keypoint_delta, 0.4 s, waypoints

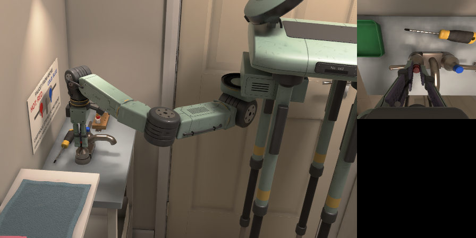R -289 867 1348, 0 100 0, 2 0 100, 16. Camera 954, 3 49 87, 100 -6 0

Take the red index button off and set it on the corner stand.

R501484500501500516500500485
